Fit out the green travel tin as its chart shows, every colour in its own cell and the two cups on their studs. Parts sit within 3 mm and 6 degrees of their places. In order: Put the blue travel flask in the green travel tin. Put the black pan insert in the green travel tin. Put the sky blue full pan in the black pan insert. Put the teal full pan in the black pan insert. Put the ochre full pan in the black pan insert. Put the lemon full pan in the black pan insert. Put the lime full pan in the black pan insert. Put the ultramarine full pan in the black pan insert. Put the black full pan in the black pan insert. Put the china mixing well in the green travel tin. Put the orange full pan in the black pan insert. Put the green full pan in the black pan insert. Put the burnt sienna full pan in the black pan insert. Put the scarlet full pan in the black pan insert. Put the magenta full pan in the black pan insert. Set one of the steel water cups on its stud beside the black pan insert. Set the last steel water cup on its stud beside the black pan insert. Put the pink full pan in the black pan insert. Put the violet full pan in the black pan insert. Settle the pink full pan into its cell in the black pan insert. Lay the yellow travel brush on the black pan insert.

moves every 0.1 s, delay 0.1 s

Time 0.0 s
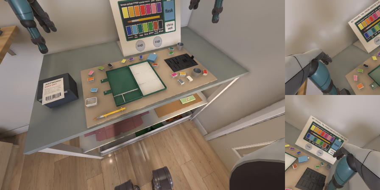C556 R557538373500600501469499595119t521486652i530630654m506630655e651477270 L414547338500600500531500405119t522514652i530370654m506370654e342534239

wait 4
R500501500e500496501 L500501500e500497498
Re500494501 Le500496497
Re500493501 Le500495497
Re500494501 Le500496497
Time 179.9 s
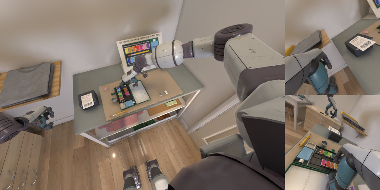C557 R473666380501600499401501487027t524525633i525591635m509554593e590559350 L358655301501600499539499408017t524468633i526416635m508446593e335558174

R547502539500511499500e525501489
R546500540500511500500e523501489
R545499541501511500500e521500490
R546501539501511500500e518501491
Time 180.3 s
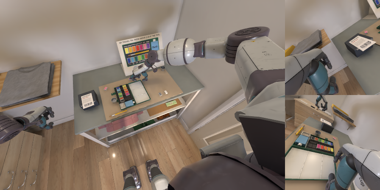C556 R493666397501600499400501503027t524525633i525591635m509554593e601560345 L358655301501600499539499408017t524468633i526416635m508446593e335558174

R546501539501510500500e516502491
R546499541501510500500e513502492
R547501540501511500500e510503493
R546501539501511500500e508504494
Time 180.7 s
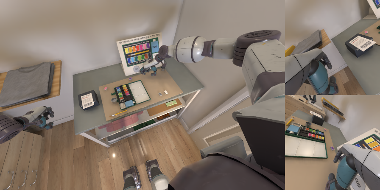C556 R512666414501600500402501519027t524525633i525591635m509554593e607561341 L358655301501600499539499408017t524468633i526416635m508446593e335558174

R546499540501511500500e506504496
R546502539501511500500e502506498
R546503539501511500500e499507500
R541502538501510500500
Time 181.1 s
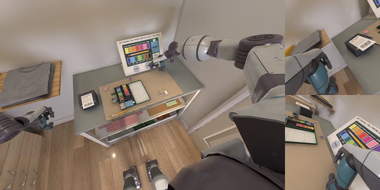C556 R532667430500600500406500534027t524525633i525591635m509554593e610563340 L358656301501600499539499408017t524468633i526416635m508446593e335558174

R536509531501508499500
R523513520501506499500
R512512511
R503509503
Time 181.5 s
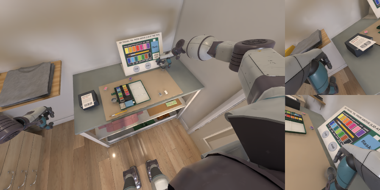C557 R547669443500600500411500545027t524525633i525591635m509554593e607568340 L358655301501600499539499408017t524468633i526416635m508446593e335558174

R501504501
hold
hold
hold
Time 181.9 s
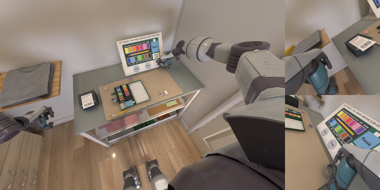C556 R548672445501600501411500546027t524525633i525591635m509554593e606569340 L358655301501600499539499408017t524468633i526416635m508446593e335558174

hold
R500504499t500498500i500502500
R500508499
R500511499
R500510500
